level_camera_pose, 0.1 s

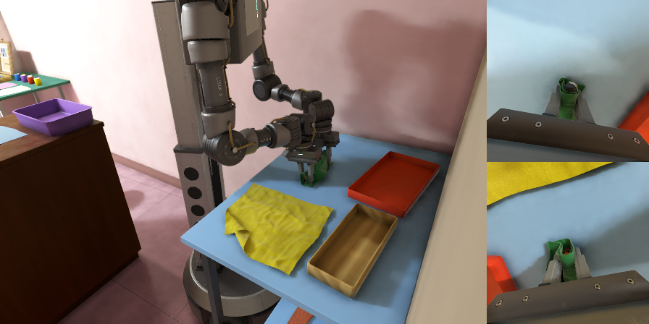R 192 605 930, 12 99 -7, -80 14 58, 22. L 286 608 1053, 11 99 -8, 81 -14 -56, 23. Base. Camera 623, -3 49 87, 100 7 0
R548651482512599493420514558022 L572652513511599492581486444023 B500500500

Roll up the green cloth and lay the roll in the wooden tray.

R547652483511599493418514555000 L572652513511599491582486445014
